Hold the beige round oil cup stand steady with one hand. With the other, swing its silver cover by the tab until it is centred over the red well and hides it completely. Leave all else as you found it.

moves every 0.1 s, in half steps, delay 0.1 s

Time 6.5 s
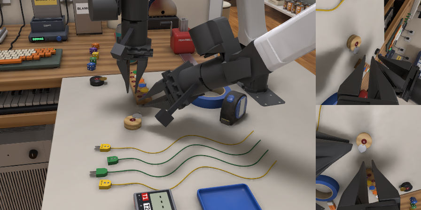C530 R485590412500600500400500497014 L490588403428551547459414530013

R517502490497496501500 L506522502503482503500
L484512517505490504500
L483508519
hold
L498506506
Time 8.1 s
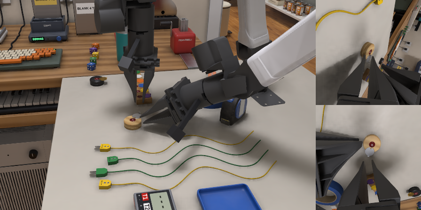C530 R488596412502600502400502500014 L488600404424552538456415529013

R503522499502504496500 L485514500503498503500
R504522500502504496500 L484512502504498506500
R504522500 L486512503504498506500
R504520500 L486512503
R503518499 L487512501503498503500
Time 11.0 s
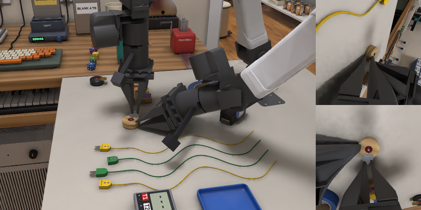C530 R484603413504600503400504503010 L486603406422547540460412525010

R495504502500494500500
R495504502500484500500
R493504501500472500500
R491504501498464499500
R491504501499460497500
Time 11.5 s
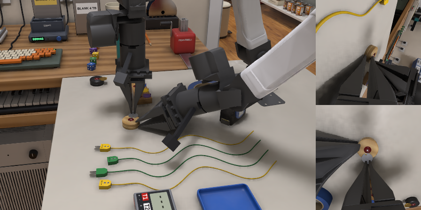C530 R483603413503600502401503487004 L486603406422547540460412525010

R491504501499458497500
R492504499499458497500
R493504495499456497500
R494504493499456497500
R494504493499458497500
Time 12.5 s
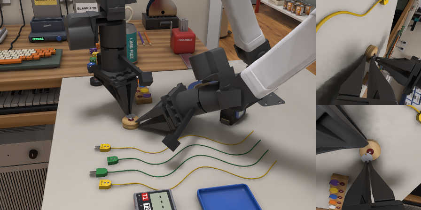C530 R481603412503600502433504426004 L486603406422547540460412525010

R495504491499458497500
R495504491498458499500
R495504491498458499500
R495504491499458497500
R495504491499458497500
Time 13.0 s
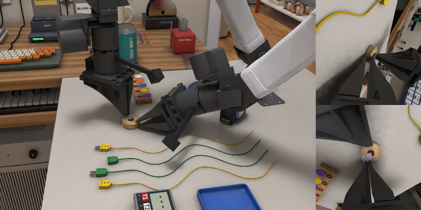C530 R480603410503600502463503407004 L486603406422547540460412525010

R498504490499458497500
R498504490498458499500
R498504488498458499500
R497504488499456497500
R498504488499456497500
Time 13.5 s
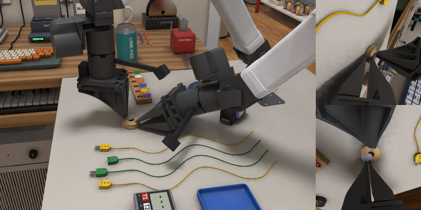C530 R479603409503600502493503400004 L486603406422547540460412525010

R499504487499458497500
R498504488498460499500
R500504489498458499500 L534598471481502472500
R501506487498458499500
R501506487499458497500
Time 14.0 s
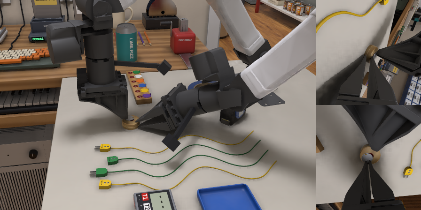C530 R479603407503600503531502405004 L486603405422547540459412525010

R501506487499458497500
R501504487496458498500
R503500488496458500500
R505498489497458501500
R505496489497458501500
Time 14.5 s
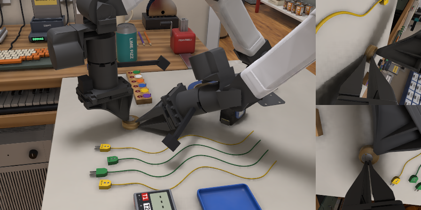C530 R480603406504600503561500421004 L486603405422547540459412525010

R505496489497458501500
R505496489496458500500
R505496489496458500500
R502496490496466500500
R502496490497474501500
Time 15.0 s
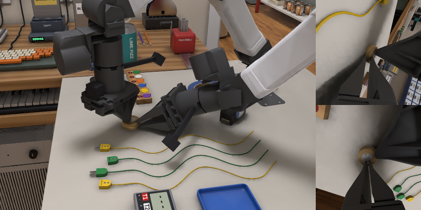C530 R481603404504600503584499445004 L486603405422547540459412525010

R501496492497484503500
hold
hold
R498496495497498501500
R500498496497500501508
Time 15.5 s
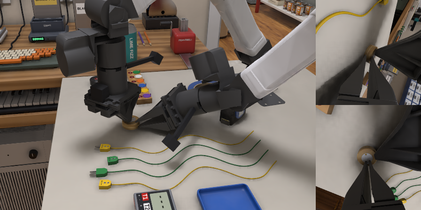C530 R481603404504600504587499450004 L486603405422547540459412525010

R500496496
hold
R501492498498500499500
R501488503
R502484501497500501500
R499480497 L534596471
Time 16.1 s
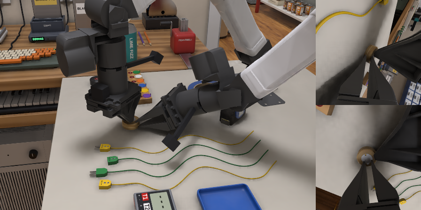C530 R481602405505600504587498450012 L486603405422547540459412525010

R498474499494500504500 L531592474481502474500
R497466501493500506500 L528582480482502477503
R494448499492500508500 L515548491488500486500
R493432501 L500512500497500497500
R493420510497500503500 L502494501499500497500
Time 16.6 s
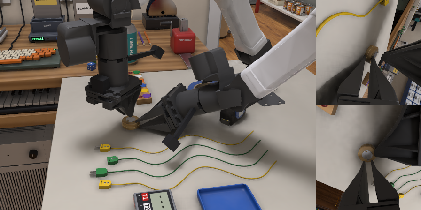C530 R481596405502600502587499450012 L486602406422548540460412525013

R497418523 L509480499
R501432529 L512466497497500497500
R500448526 L516450494497500497500
R498466514 L521438492
L529432488
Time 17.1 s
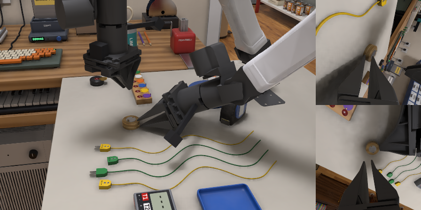C530 R480584410502600502586499450012 L487600405423551539457414528013

L544438478
L556448470
L556464470
L545476476500500500500
L529486484
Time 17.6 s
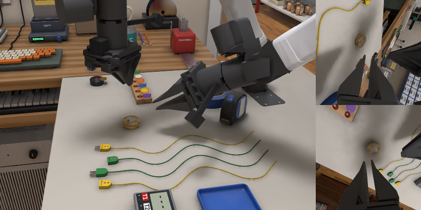C530 R480583411502600502586499450012 L498586400423550540458413527013

hold
hold
hold
R499484506498500504500 L502480501
R502482512501500503500 L499468502503500503500
R500472515498500506500 L498456504
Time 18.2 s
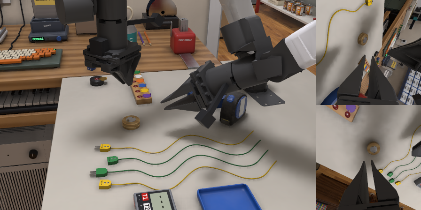C530 R480582411501600502586500449012 L500586398423550539458414528013

R497464516497500507533 L500448504503500503532
R496460515496500509500 L500446504
R497466512497498507540 L498452504503500503540
R497472507497498507535 L498460504503500503536
R498474506497500507500 L501468503
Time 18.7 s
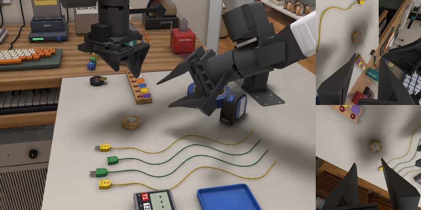C530 R480577414498600500586502450069 L499579398423550540458413527068

hold
L499478502
hold
hold
L501480503
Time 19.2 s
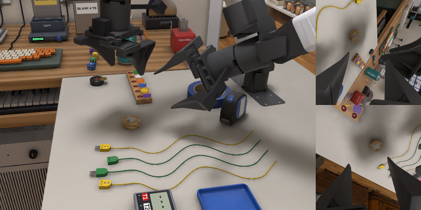C530 R480576414497600499586503450075 L499578398423550540458413527075

hold
hold
hold
hold
hold
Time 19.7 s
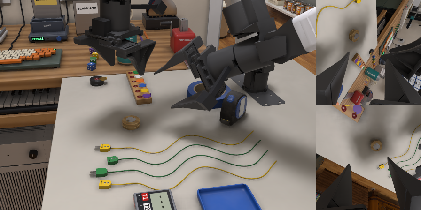C530 R480576414496600499586503450075 L499578398423550540458413527075

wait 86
R498488504
hold
hold
hold
hold
hold
hold
hold
hold
hold
hold
hold
hold
hold
hold
hold
hold
hold
hold
hold
hold
hold
hold
hold
hold
hold
hold
hold
hold
hold
hold
hold
hold
hold
hold
hold
hold
hold
hold
hold
hold
hold
hold
hold
hold
hold
hold
hold
hold
hold
hold
hold
hold
hold
hold
hold
hold
hold
done
